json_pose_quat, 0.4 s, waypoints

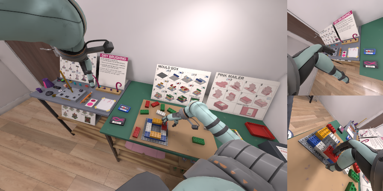R 297 -373 64, 2 1 -100, 69 72 2, 39, tips 13 12 104, 17 64 104, 3 64 104. L 473 -42 398, 0 0 -100, -100 0 0, 81, tips 13 10 103, 18 -89 104, 3 -90 105. Base. Camera 118 -44 596, 62 -42 -67, -52 -85 5
{"right": {"position": [0.297, -0.373, 0.064], "rotation": [0.007, 0.373, 0.928, 0.010], "gripper": 0.039, "thumb": [0.013, 0.012, 0.104], "index": [0.017, 0.064, 0.104], "middle": [0.003, 0.064, 0.104]}, "left": {"position": [0.473, -0.042, 0.398], "rotation": [0.001, -0.707, 0.707, -0.001], "gripper": 0.081, "thumb": [0.013, 0.010, 0.103], "index": [0.018, -0.089, 0.104], "middle": [0.003, -0.090, 0.105]}, "base": [0.000, 0.000, 0.000]}

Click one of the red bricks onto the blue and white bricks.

{"right": {"position": [0.300, -0.374, 0.062], "rotation": [0.010, 0.373, 0.928, 0.014], "gripper": 0.043, "index": [0.018, 0.068, 0.106], "middle": [0.003, 0.067, 0.106]}, "left": {"position": [0.475, -0.043, 0.397], "rotation": [0.000, -0.707, 0.707, 0.001]}}
